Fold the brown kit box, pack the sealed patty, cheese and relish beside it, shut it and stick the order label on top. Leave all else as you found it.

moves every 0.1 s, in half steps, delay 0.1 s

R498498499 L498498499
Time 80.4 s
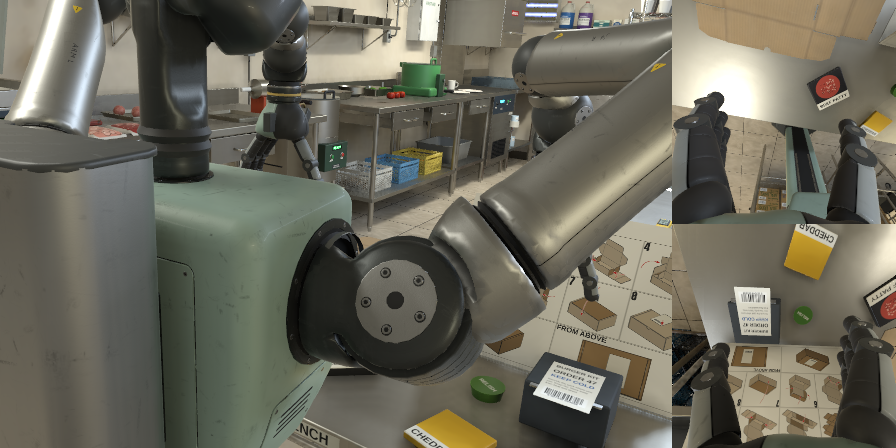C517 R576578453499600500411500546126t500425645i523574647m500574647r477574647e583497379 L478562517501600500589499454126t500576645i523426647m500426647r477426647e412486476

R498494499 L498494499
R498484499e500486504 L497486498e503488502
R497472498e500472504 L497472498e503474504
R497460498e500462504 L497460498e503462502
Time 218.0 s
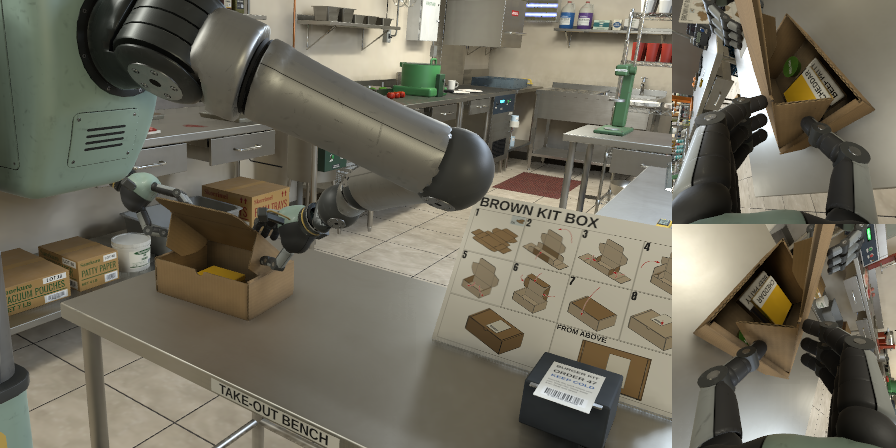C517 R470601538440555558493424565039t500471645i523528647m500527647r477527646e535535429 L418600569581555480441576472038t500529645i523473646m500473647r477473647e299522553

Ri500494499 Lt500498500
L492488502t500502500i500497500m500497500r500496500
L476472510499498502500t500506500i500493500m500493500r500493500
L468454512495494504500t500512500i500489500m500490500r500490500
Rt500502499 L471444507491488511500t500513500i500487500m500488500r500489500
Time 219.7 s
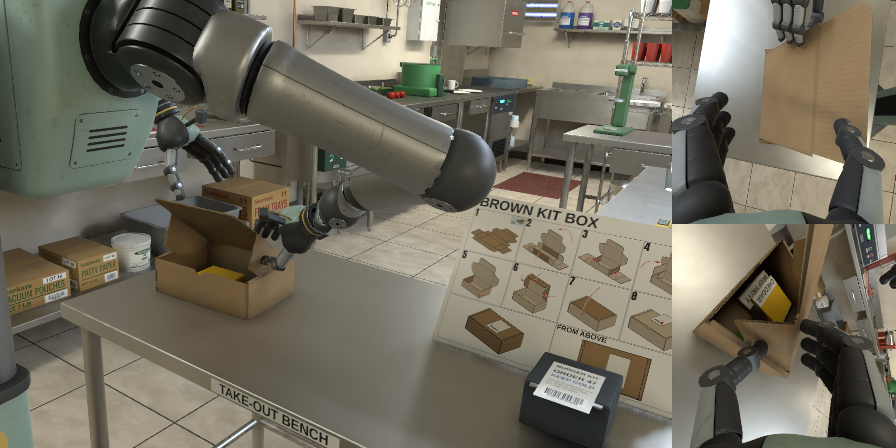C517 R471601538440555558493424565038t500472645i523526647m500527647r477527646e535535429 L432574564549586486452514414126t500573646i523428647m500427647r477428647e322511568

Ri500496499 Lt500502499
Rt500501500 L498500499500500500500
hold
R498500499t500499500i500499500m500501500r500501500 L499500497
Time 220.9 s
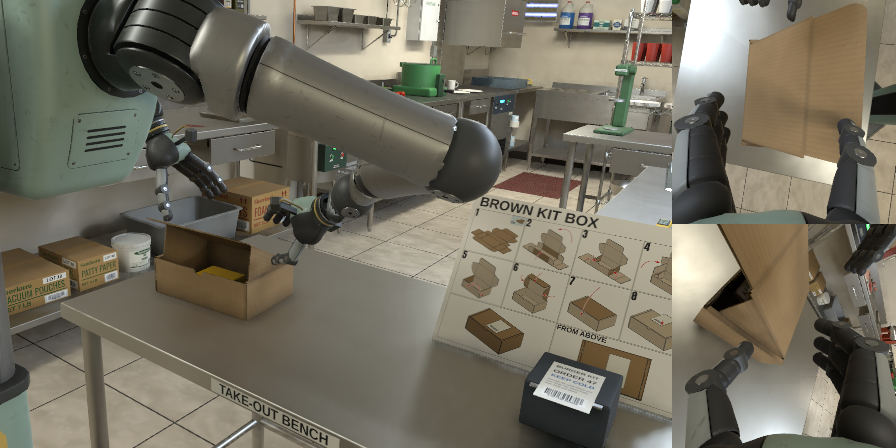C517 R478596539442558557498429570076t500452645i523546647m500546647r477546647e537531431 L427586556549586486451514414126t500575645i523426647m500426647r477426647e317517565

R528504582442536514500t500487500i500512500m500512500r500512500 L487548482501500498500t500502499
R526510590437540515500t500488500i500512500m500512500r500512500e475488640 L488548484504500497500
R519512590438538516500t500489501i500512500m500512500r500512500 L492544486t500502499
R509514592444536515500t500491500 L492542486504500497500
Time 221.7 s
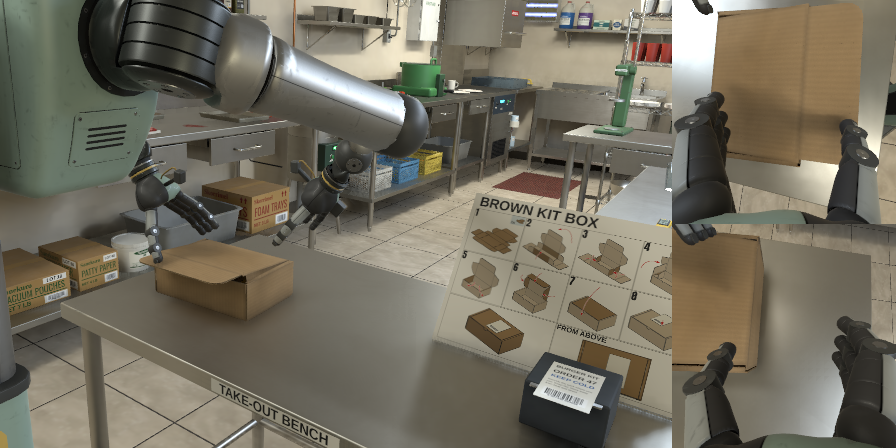C517 R479603577448580531543493590117t500432645i523567647m500567647r477567647e515529485 L424605551551585489451518415126t500577644i523426647m500426647r477426647e314525561

R440528574491506500500e389484596
R445528566493506501500e381476592 Lt500499501
R451526555496506500500e375484577
R455532539498504499500e379504554 Lt500498501
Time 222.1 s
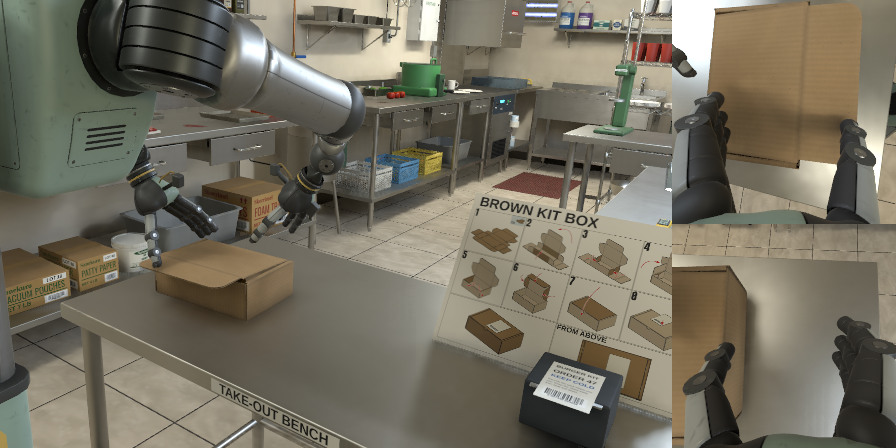C517 R466610593448581527547500588118t500431645i523567647m500567647r477567647e490525504 L424605551552585489451519415126t500577645i523426647m500426647r477426647e314525561

R459534521e400518532
R468528505e446520511 Lt500498500
R474524493e488516498
R479518484e514510492
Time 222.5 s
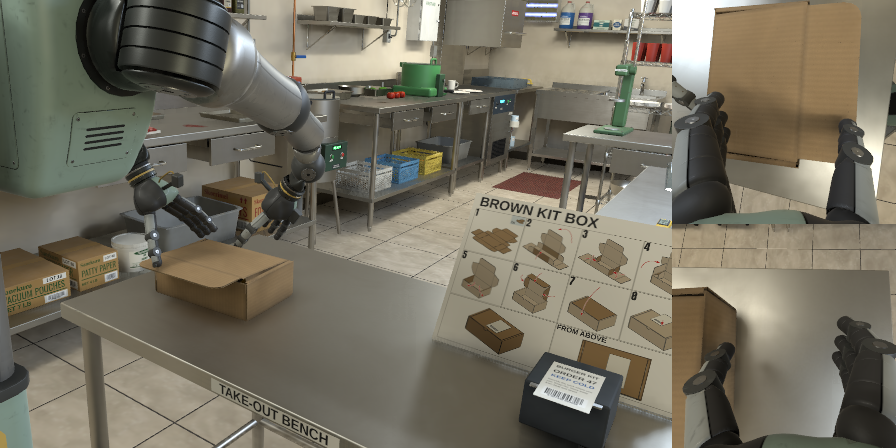C517 R458617598449582527548500588118t500431645i523567647m500567647r477567647e477528508 L423605551552585489451519415126t500576645i523426647m500426647r477426647e314526561

R487508486e518506492 Lt500499500
hold
R498498492
L499498497
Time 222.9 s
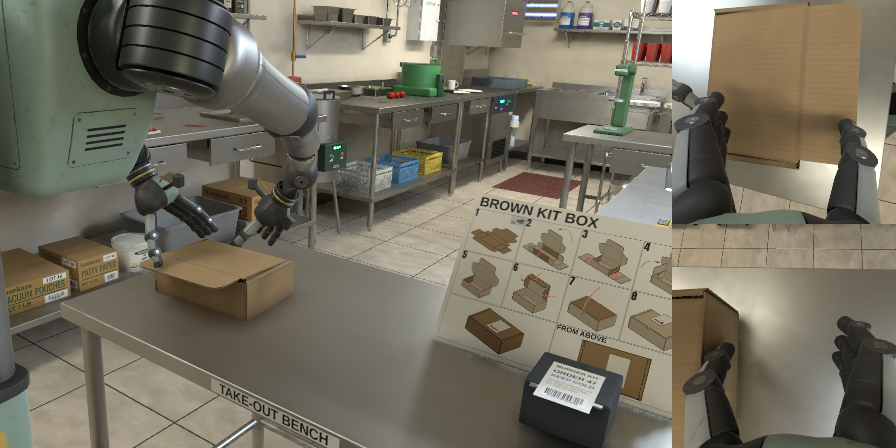C517 R455619597449582528548500588118t500431645i523567647m500567647r477567647e481529506 L424605551552585489451519415126t500575645i523426647m500426647r477426647e314526561

hold
hold
hold
R500496491 L502498497t500501500
R501494489
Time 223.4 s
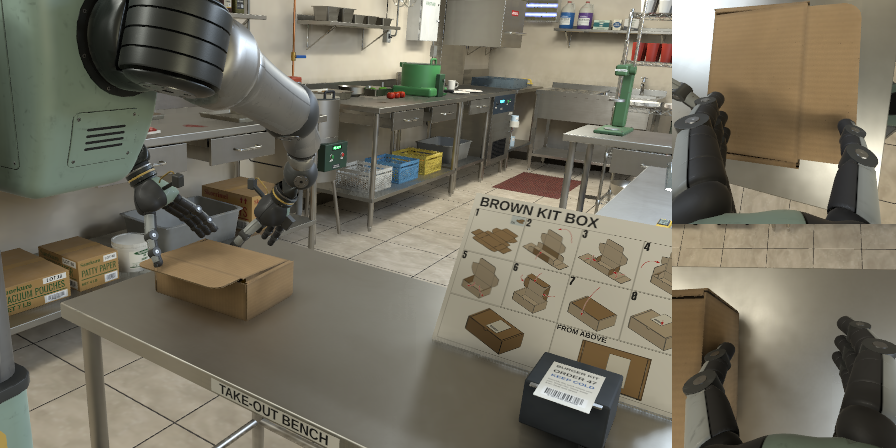C517 R455619597449582528548500588118t500431645i523567647m500567647r477567647e482529506 L423605551552585489451519415126t500575645i523426647m500426647r477426647e314526561

hold
R502496492
hold
hold
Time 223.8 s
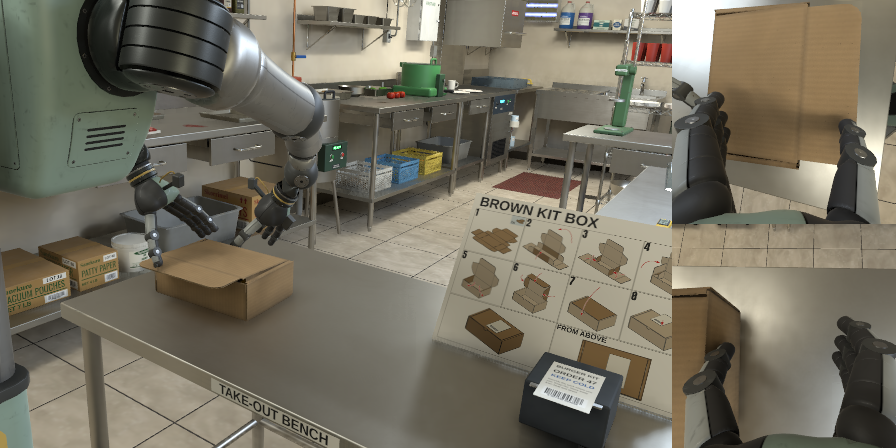C517 R456619596449582528548500588118t500431645i523567647m500567647r477567647e483529506 L424605551552585489451519415126t500576645i523426647m500426647r477426647e314526561

L505510496506498497500
L507524495513498493500e500510496
L506530497520500488500
L505528498528500483500
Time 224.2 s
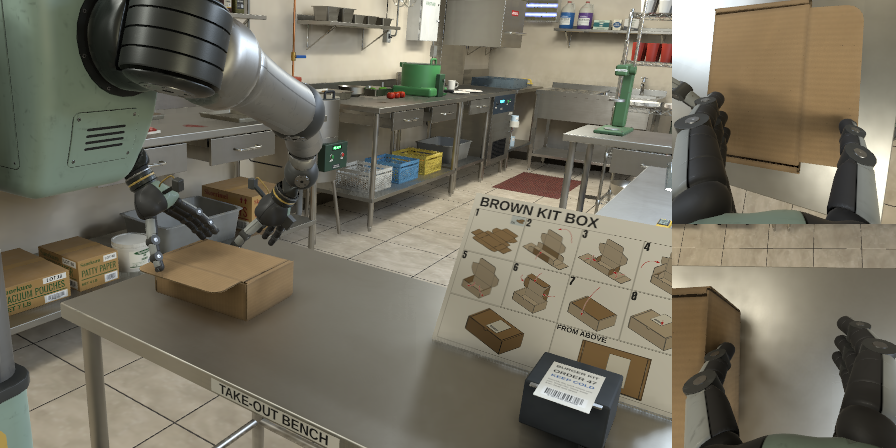C517 R456619596449582528548500588118t500431645i523567647m500567647r477567647e483529506 L425608551554584494452525416126t500577644i523426647m500426647r477426647e313527560

L498528492530498482500
L494526485527498485500t500497501
L493526484526498487500
L494524490523498488500t500497501
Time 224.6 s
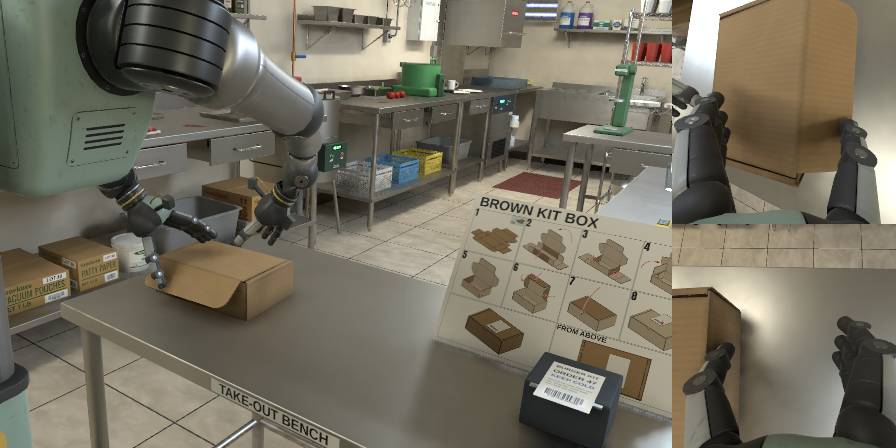C517 R455619596449582528548500588118t500431645i523567647m500567647r477567647e483529506 L424613549563577509456545423126t500576645i523426647m500426647r477426647e307533554

L496516495517498491500
L499504502
L504488509503500499500
L510472515500500500500
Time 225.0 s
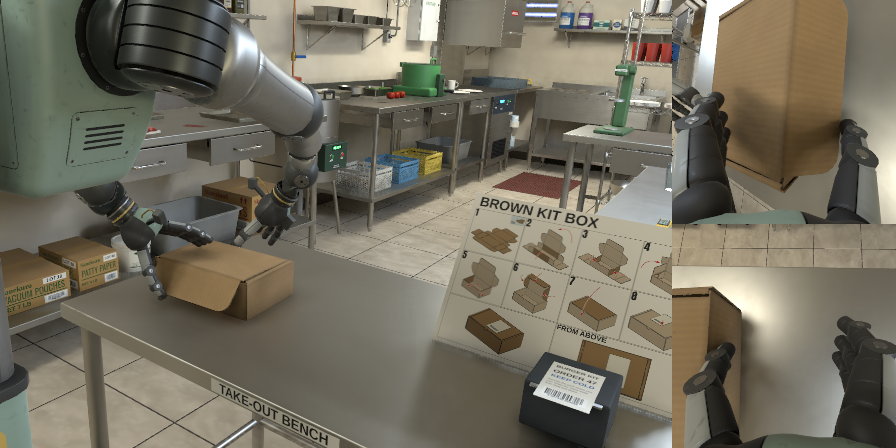C517 R456619596449582528548500588118t500432645i523567647m500567647r477567647e483529506 L423616548566573516458553426126t500577644i523426647m500426647r477426647e305534552

L513464518497500501500
Rt500497499 L514462519497500501500t500494503
L515464522497500501500t500491504
Rt500495498 L514466524496500503500t500490505
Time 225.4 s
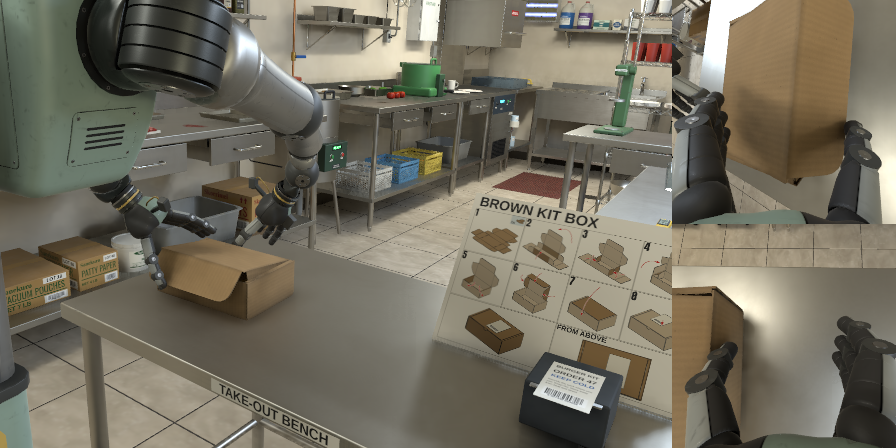C517 R456619596449582528548500588115t500434646i523567647m500567647r477567647e483529506 L425610552565575513457550425126t500582642i523426647m500426647r477426647e306531555

Rt500494498 L516466525496498503500t500488505
Rt500493498 L518466526496498503500t500488505
Rt500493498 L518470526496500503500t500489504
Rt500493497 L518476529t500490504
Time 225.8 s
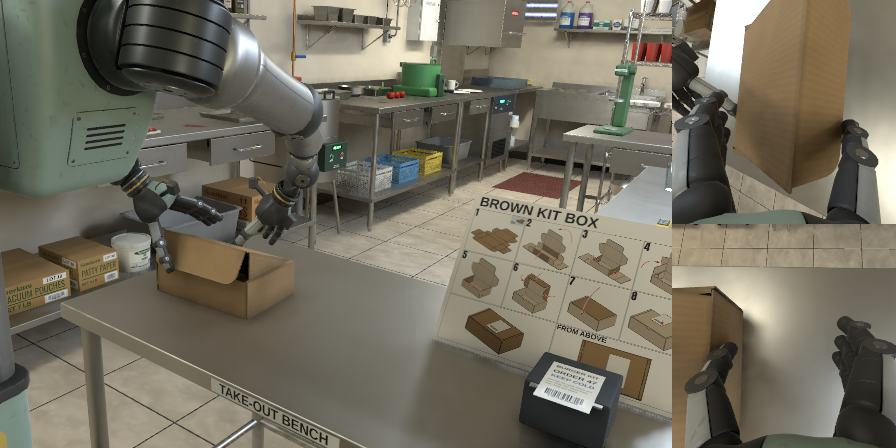C517 R456619596449582527548500588116t500433646i523567647m500567647r477567647e483529506 L428603556563577510456546423126t500576645i523426647m500426647r477426647e309528558

Rt500493497 L519482531497500501500e523488517
Rt500493497 L518490529
L513492518t500495502
Rt500494498 L504492505500498500500
